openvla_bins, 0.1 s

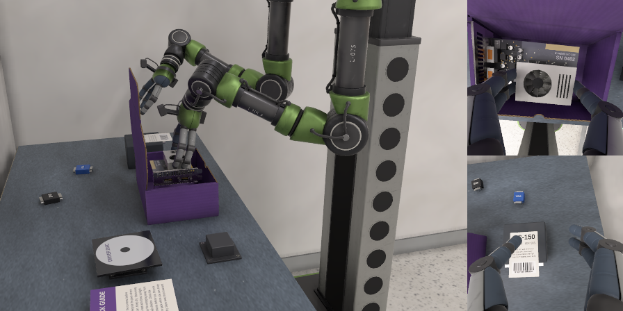R -288 -157 1615, -59 80 13, -27 -35 90, 75, tips 0 -47 146, 12 45 147, -12 45 147. L -147 3 1328, -29 92 26, -27 -34 90, 80, tips 0 49 145, 12 -48 147, -12 -49 146. Base. Camera 594, 0 -93 -36

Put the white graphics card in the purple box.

128 128 128 128 128 128 153 128 128 128 128 128 128 128 128 128 128 140 132 128 128 128 133 128 128 128 128 128 128 128 128 128 128 128 128
